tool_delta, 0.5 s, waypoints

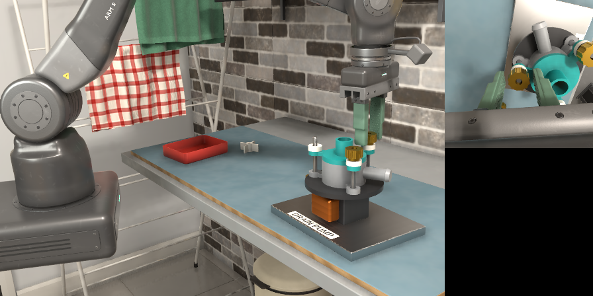R 239 244 830, 0 100 0, -72 0 -69, 37. Camera 408, -2 29 96, 100 6 0

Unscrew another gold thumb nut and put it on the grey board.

R500500500500500500463
